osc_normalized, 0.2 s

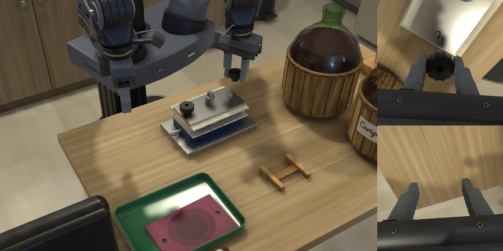R 439 -418 177, 0 0 -100, 87 -49 0, 58. L 513 -113 133, -1 0 -100, -97 -23 1, 34. Camera 1163 -922 835, -54 53 -65, 70 71 0

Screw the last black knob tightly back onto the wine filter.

[-0.018, -0.063, 0.020, 0.007, -0.004, 0.049, -0.11, 0.043, -0.103, -0.035, 0.004, -0.010, 0.521, 0.56]
